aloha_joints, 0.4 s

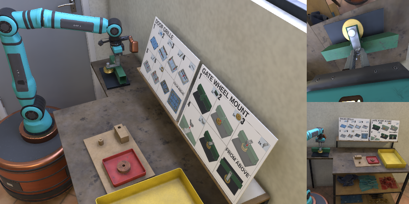R joints 16 -4 105 0 78 -12, 596 -155 106, 0 0 -100, 7 100 0, 15. Base. Camera 176 -1670 1123, 30 70 -65, 92 -39 0
[0.282, -0.062, 1.832, -0.001, 1.367, -0.214, 0.14, 0.000, 0.000, 0.000]

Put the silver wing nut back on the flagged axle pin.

[0.285, -0.061, 1.834, 0.000, 1.367, 0.474, 0.00, 0.000, 0.000, 0.000]
